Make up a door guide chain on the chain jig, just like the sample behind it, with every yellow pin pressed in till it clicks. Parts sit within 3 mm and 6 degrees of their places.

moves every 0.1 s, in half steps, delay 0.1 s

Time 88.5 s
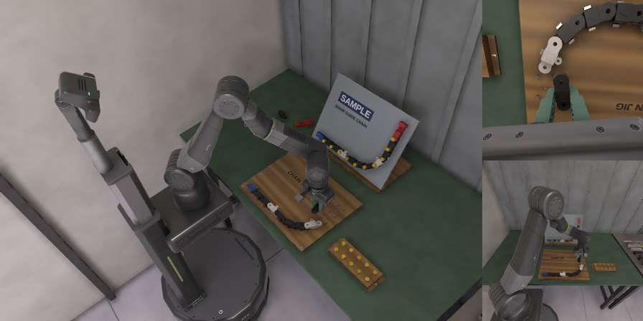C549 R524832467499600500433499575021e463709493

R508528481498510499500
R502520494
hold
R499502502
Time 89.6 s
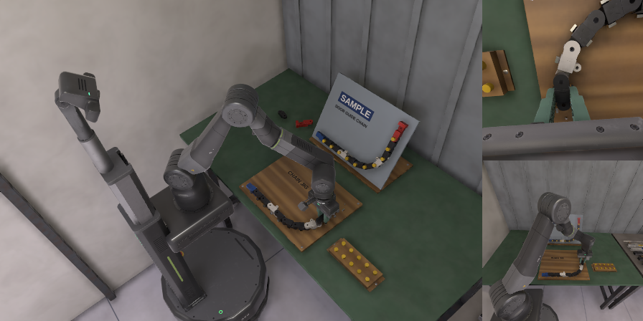C549 R527838462500600500442500581021e469713490

hold
R497504500
R497512500
R497514500
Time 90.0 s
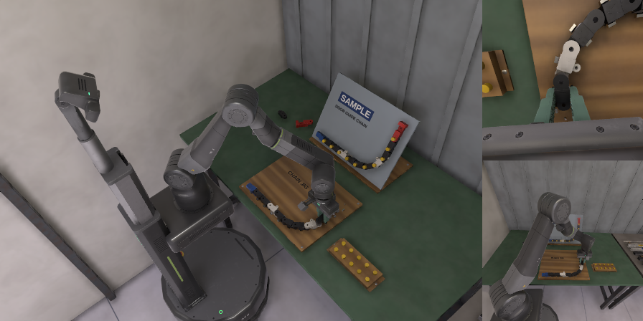C549 R527840462500600500442500581021e469714490

R497510500
R496506502
R496504502500500500513
R497502500
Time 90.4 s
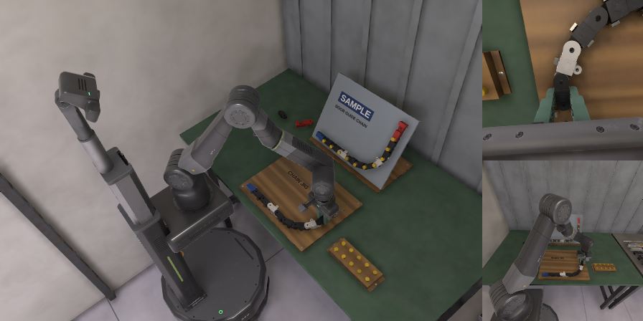C549 R527841462500600500442500581021e470715490

hold
hold
hold
hold
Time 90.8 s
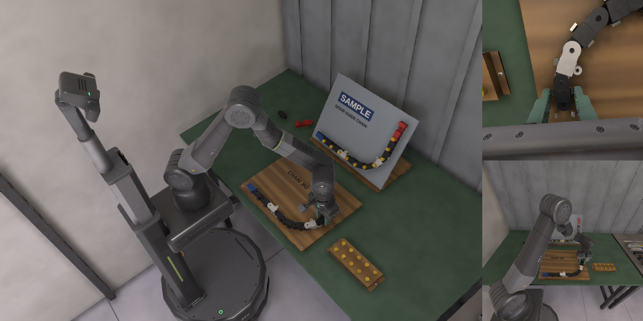C549 R527842462500600500442500581034e470715489

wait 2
R499488502
R497474503500500500512
R495460512500498500500
R493456526501496498500
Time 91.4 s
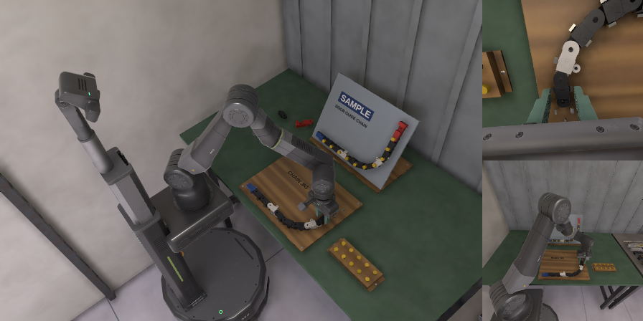C549 R527838462499600500442500581034e469714490

R488468553500492500500
R483484578500486500500
R480494607500478500500
R475498624500474500500
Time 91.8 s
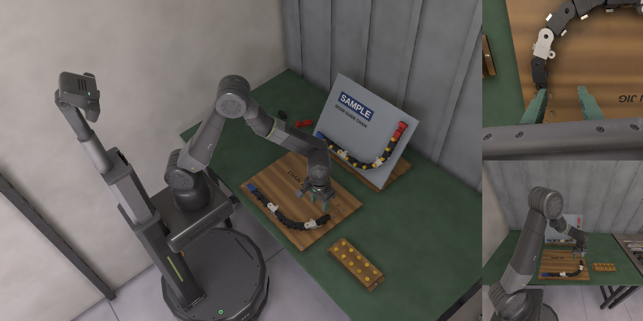C549 R524833478500600500433500574046e462708499

R475500634500468500500
R474498635500464500500
R472498634502460501500
R472498634503458500500
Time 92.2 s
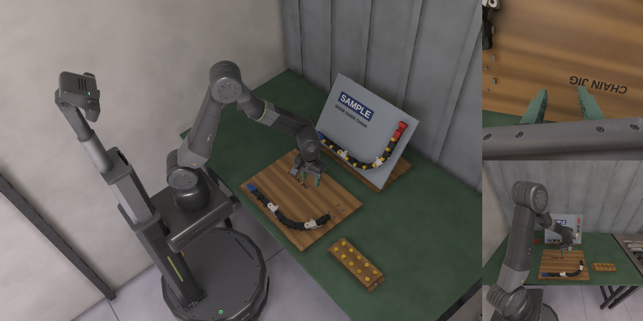C549 R519833503500600499419500558046e459705510

R475500634503458500500
R475498634500458500500
R474498635500456500500
R474498635503456500500
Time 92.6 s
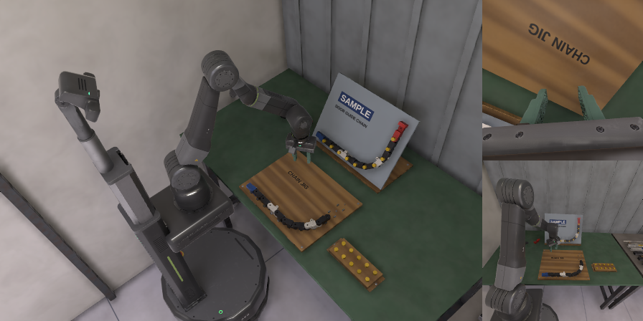C549 R514833532500600499405500530046e454704523

R475500634503458500500
R475500634502458501500
R474498635502458501500
R476498635502458501500
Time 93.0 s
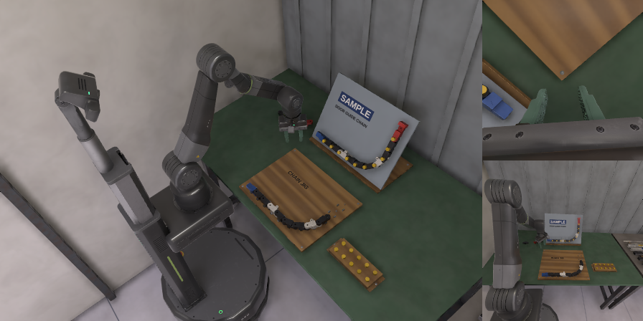C549 R508833561500600499400500499046e450706536

R475498634503460500500
R475500634503464500500
R476500630500468500500
R478504624500474500500
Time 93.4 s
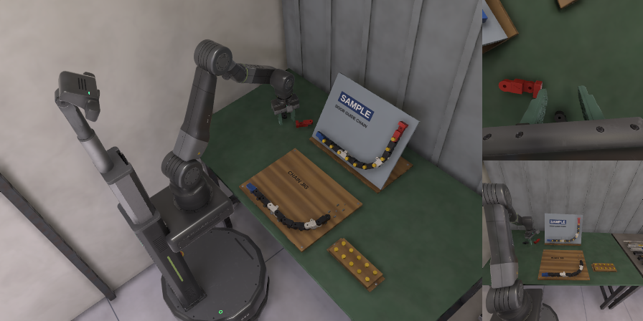C549 R502833593500600499405500468046e446712554

R481514602503480500500
R486524575503486500500
R492524543502492501500
R496518520
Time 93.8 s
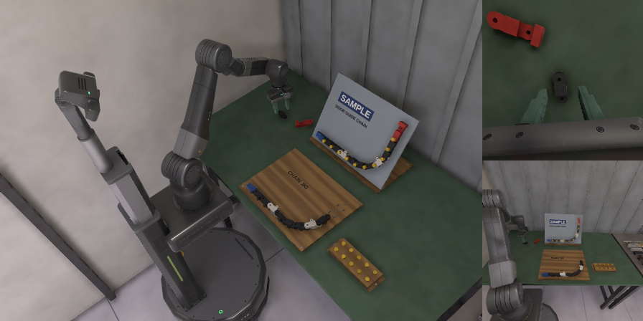C549 R499837609500600499409500458046e445717562

R499508504
R498502499
hold
hold
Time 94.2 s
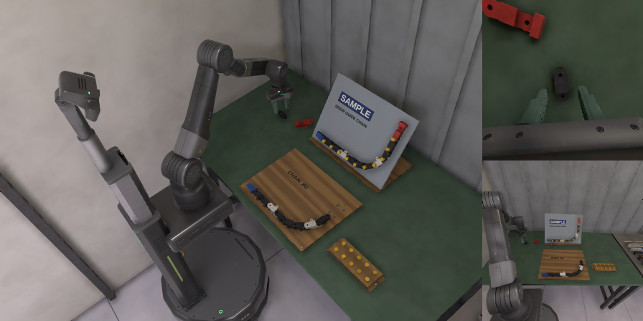C549 R499839611499600500409499458046e445720565

hold
hold
R501498496
hold
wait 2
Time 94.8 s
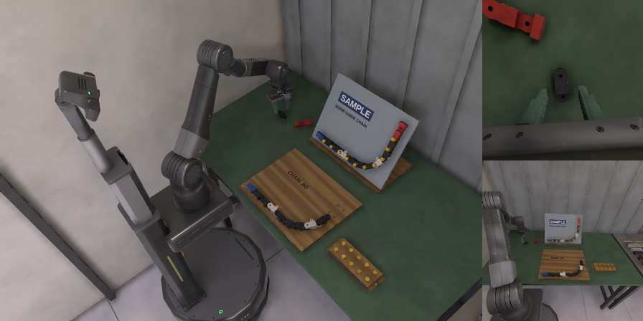C549 R499839610499600500409499458046e445720564

R500514497
R503528497500500500484
R503530497
R500520497
R497512497
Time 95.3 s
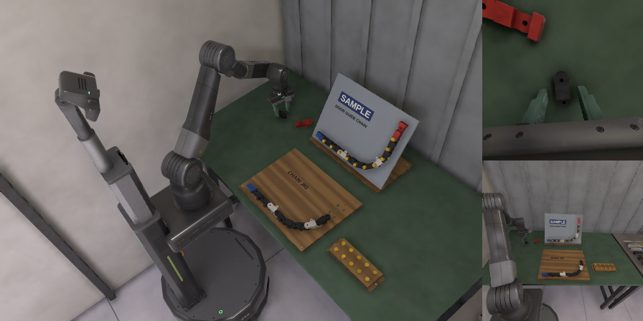C549 R499844610499600500409499458030e447722566

hold
hold
R500498497501500498482
hold
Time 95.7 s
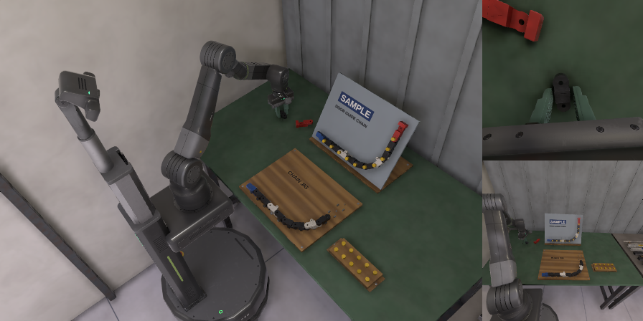C549 R499845610499600500409499458030e447723567

hold
hold
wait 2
R498486499
R498474499
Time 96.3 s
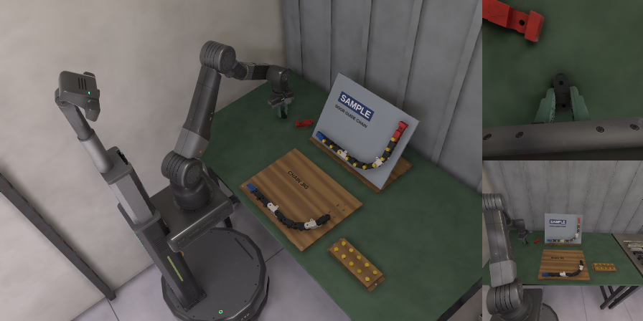C549 R499845610500600500409500458021e447722567

R500454494
R503442487500502500500
R509444465500506500500
R514460441499512502500
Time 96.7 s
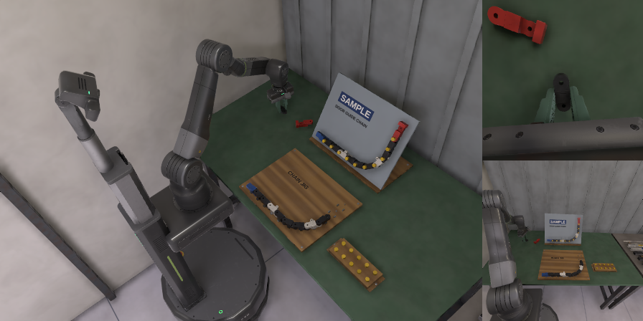C549 R500835608500600500409500459021e445718563

R520480412499518502500
R527492392500522500500
R530498379500528500500
R531498371500532500500
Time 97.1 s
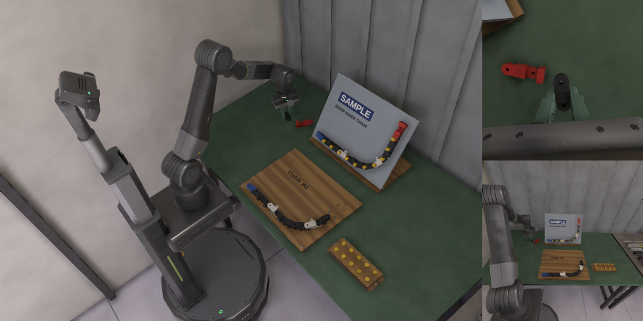C549 R506831586499600501403500475021e447711549

R531498369498538499500
R531498369498540499500
R530500370498542499500
R531498371498542499500
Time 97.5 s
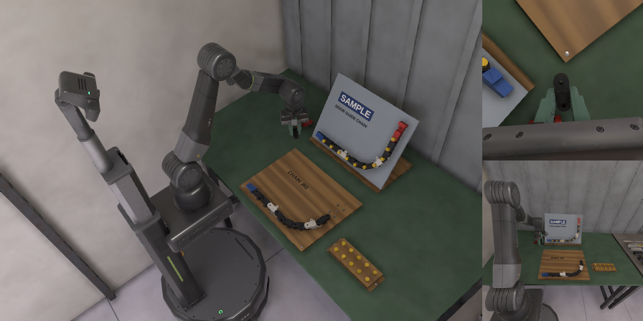C549 R513831558500600501400500504021e451707536

R531498371497542500500
R531500371499542502500
R531500371500542500500
R530498370498542499500
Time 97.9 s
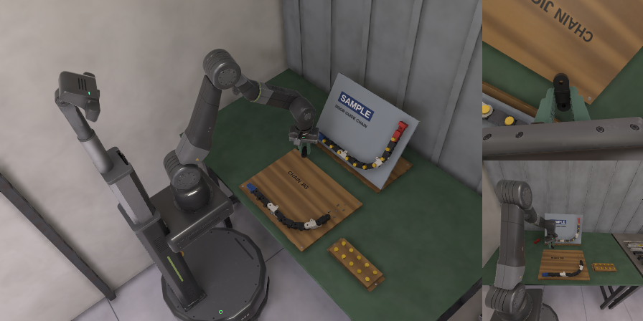C549 R519831534499600501405499531021e455706527

R530498370498542499500
R531498371498542499500
R531498371497540500500
R531498371497538500500
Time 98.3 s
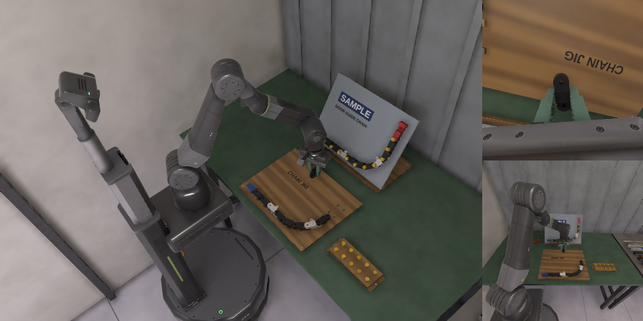C549 R527831503500600500421499561021e462707511

R530500373498534499500
R529500377498530499500
R526502390500524500500
R521508410500518500500
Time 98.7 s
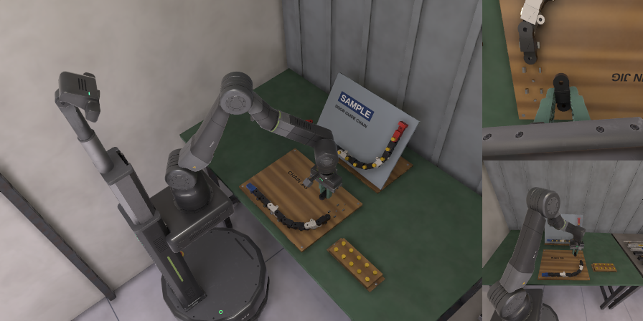C549 R533831480500600500435500576021e466710501

R512520439498512499500
R506528466498506499500
R503526484
R500520497
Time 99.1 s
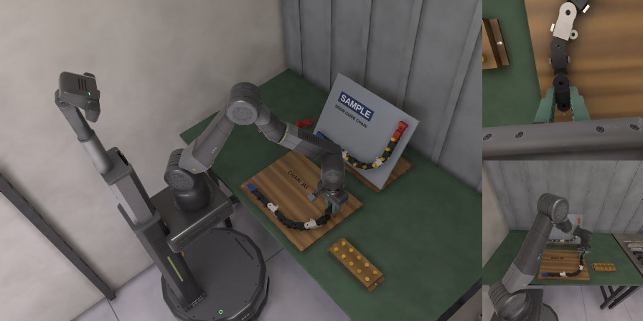C549 R536837468500600501441499581021e472716493

R499508502
hold
hold
R497498500500502500500
R497500500
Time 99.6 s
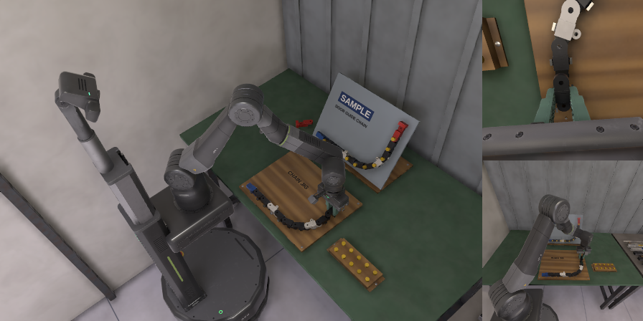C549 R536838468500600500441500581021e473716493

R497506500
R496512502
R496512502
R497510500
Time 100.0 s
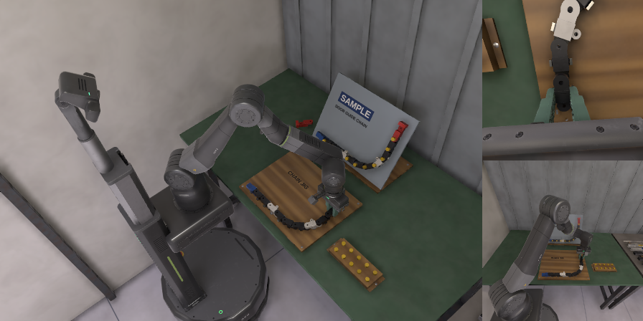C549 R536840468500600500442500581021e474717493

R497508500
R497504500500500500513
hold
hold
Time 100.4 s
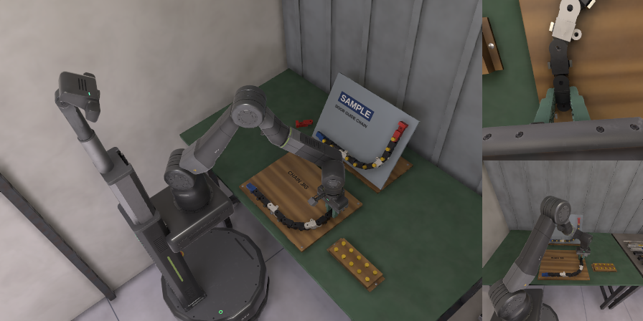C549 R536842468500600500442499581021e475718493

hold
hold
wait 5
R497498503
hold
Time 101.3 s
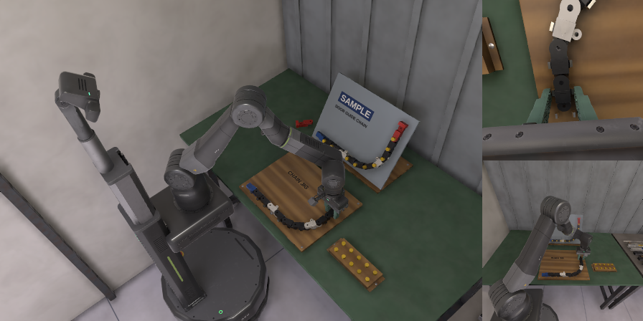C549 R536842468500600500442499581034e475718493

R496498502
hold
hold
R497488500
R497476503498498499512
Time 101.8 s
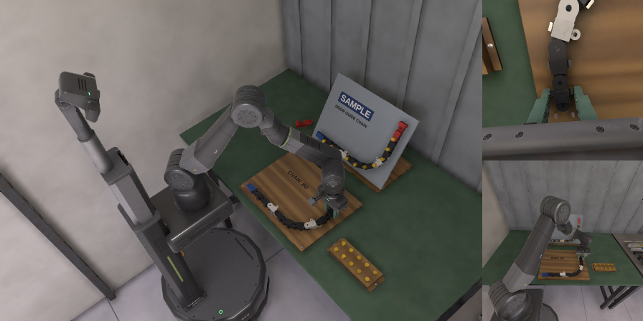C549 R536842468500600500442499581034e474718493

R494462510498494499500
R489456522500488500500
R481466544500474500500
R471482567500460500500
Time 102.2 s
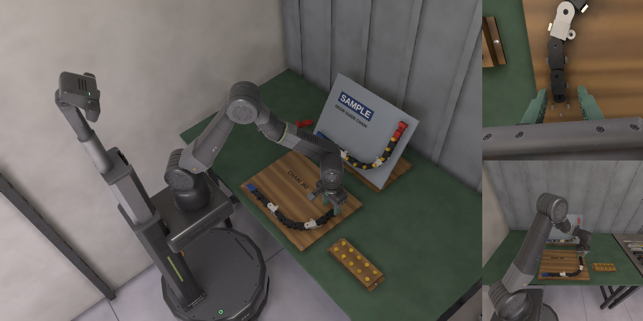C549 R535835471500600500438500579046e470714495

R463494592500444500500
R457496611500434500500
R456498623502428501500
R456498625502428501500
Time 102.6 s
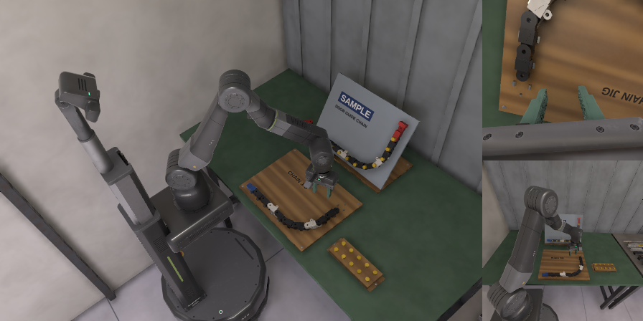C549 R528833489500600500413500550046e464709504

R460500626500428500500
R463498626500428500500
R464498628502428501500
R469498629502428501500
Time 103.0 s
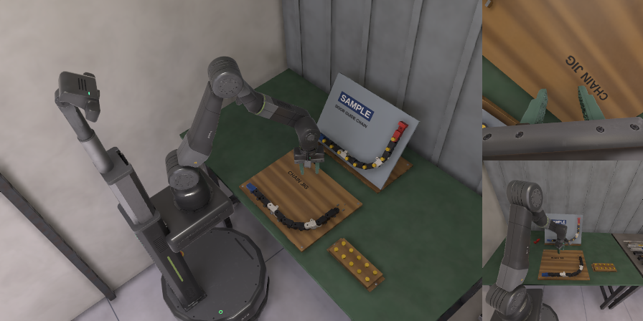C549 R519833519500600499400500491046e456705520

R473500630503428500500
R479500629503428500500
R486498630502428501500
R493498631500428500500
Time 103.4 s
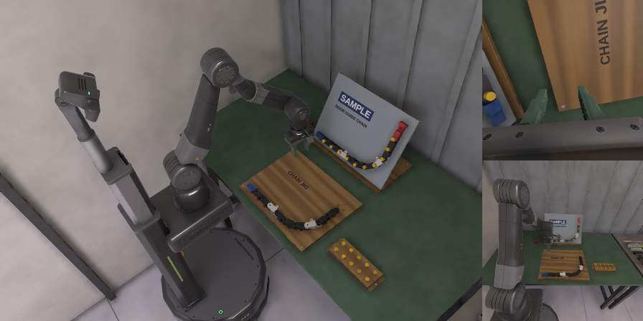C549 R514833543500600500415500447046e453706530

R502498630500428500500
R513500630502428501500
R528502621502430501500
R538504609503434500500
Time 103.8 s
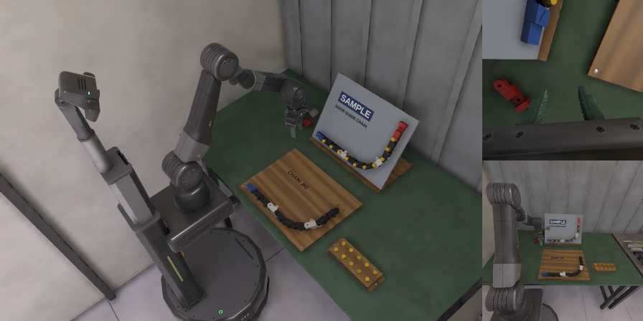C549 R515833574500600499460499408046e453713547

R541514585503446500500
R537524558503460500500
R525524532500476500500
R512518513500488500500
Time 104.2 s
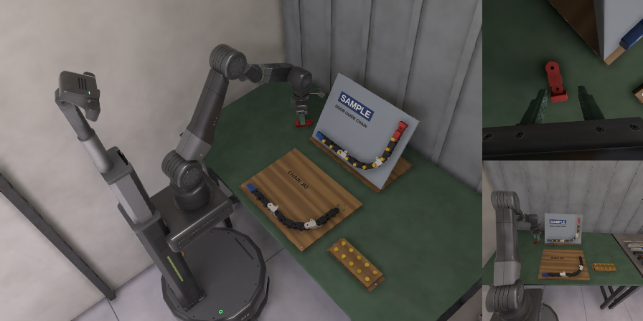C549 R522836590500600500493500400046e458720554

R503508503
hold
R500498500501500498500
hold
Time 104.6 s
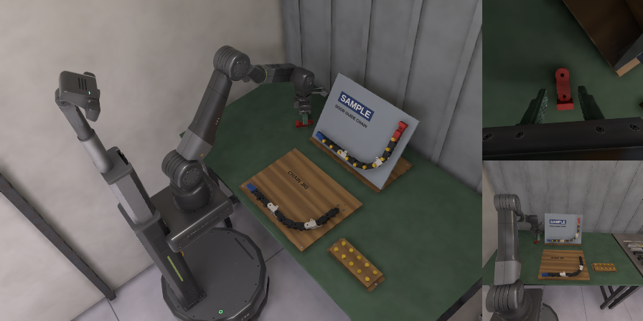C549 R524839592499600500499500400046e460723556

hold
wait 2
R498498496
R500498494
hold
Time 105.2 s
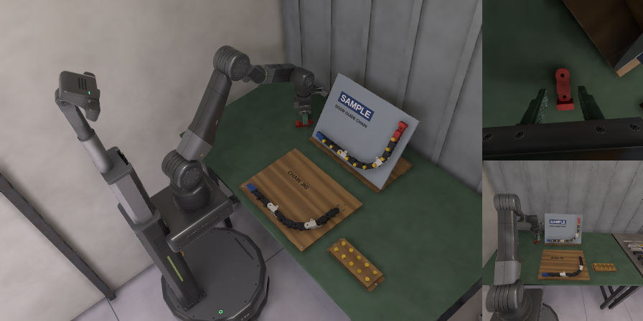C549 R524839592500600500499500400046e460723556

hold
hold
R500512500
R501526498500500500484
R500530497
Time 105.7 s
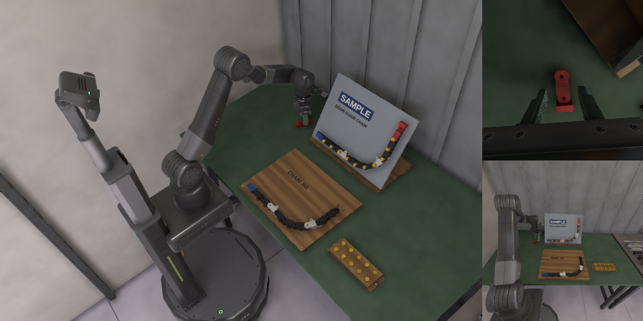C549 R524840592500600500499500400046e460724556

R500522497
R498512499
hold
hold
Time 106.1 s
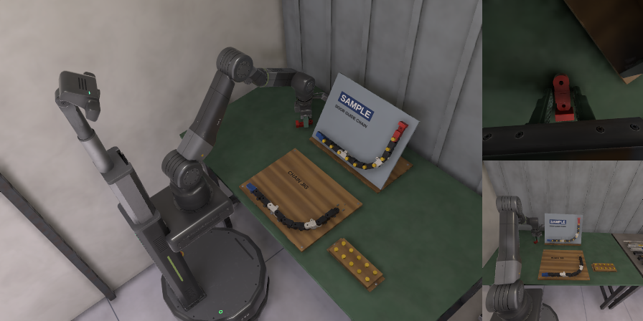C549 R524845592500600500499500400030e462726558

R498498499500500500482
hold
R498498499
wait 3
R498488499
R498474499
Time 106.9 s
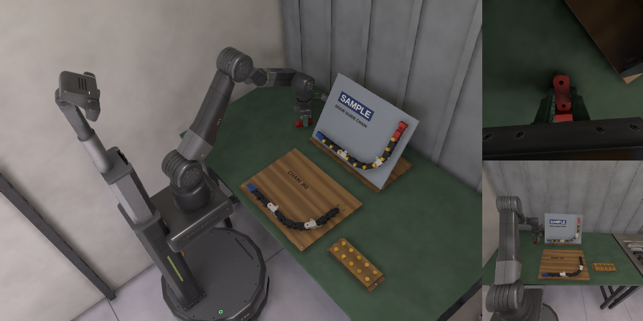C549 R524845592500600500499500400021e462726558

R495454496500504500500
R489442491500508500500
R475446476500518500500
R461460459500530500500
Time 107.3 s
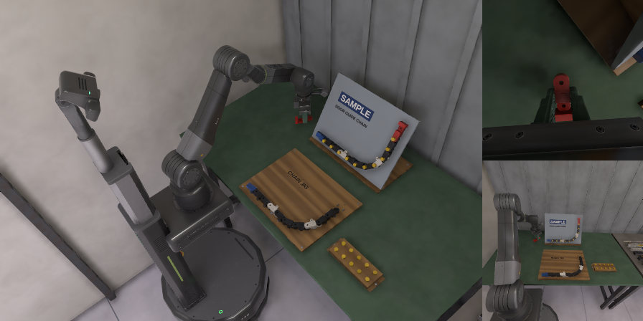C549 R523835590500600500495500400021e457719553

R449478433500548500500
R445490408500560500500
R452498387500568500500
R466498376500570500500
